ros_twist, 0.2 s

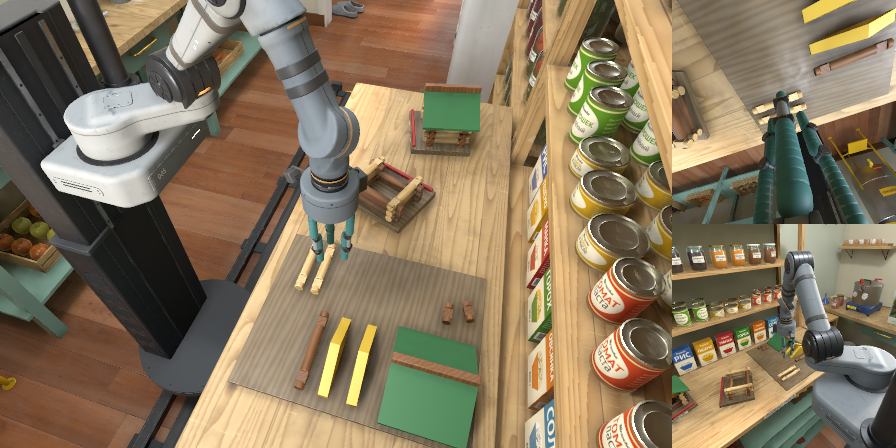R 502 -12 130, 0 1 -100, 39 -92 -1, 41. Base. Camera 668 -496 814, -20 61 -76, 95 30 -1

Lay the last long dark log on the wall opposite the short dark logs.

twist: {linear: {x: 0.008, y: -0.240, z: -0.028}, angular: {x: -0.02, y: -0.01, z: 0.21}}
gripper: {position: 0.041}
cmd_vel: {linear: {x: 0.000, y: 0.000}, angular: {z: 0.00}}
